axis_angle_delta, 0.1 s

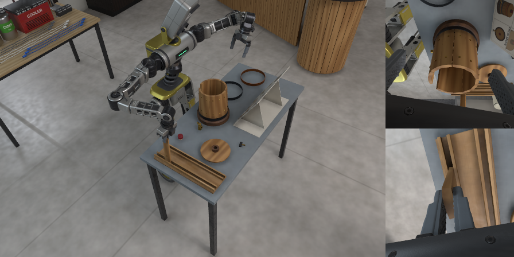R 339 -436 200, -17 -8 -98, -4 100 -7, 11. L 336 263 382, -11 -33 -94, 95 -31 0, 110. Base. Camera 1235 -1187 1499, -46 51 -73, 78 63 -6

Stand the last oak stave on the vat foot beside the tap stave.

right position: 0.0 0.0 0.2; rotation: 0.88 -0.09 0.47 0.1; gripper: 0.0
left position: 0.0 0.0 0.0; rotation: 0.07 -0.88 0.47 0.1
base: 0.0 0.0 0.0
